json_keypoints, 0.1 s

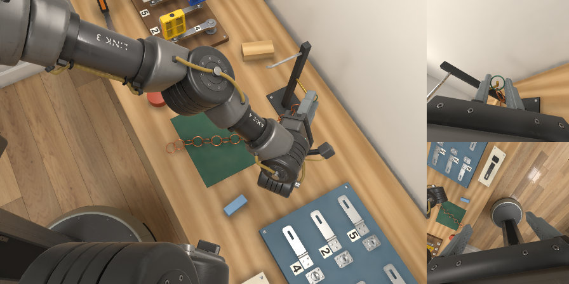R 455 46 1224, 0 0 -100, 0 -100 0, 110. L 570 538 959, 15 99 -3, 39 -9 -92, 28. Camera 476 60 1740, -11 37 -92, 96 29 0
{"right": {"points": [454.8, 45.8, 1344.2, 454.7, 110.7, 1224.1, 454.7, -19.3, 1224.2]}, "left": {"points": [552.3, 419.8, 963.0, 579.9, 536.2, 937.2, 561.1, 540.5, 981.4]}}

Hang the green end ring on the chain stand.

{"right": {"points": [455.0, 45.7, 1344.4, 454.9, 110.6, 1224.3, 454.9, -19.4, 1224.4]}, "left": {"points": [542.0, 430.4, 958.6, 564.2, 548.1, 945.5, 556.0, 549.9, 964.6]}}
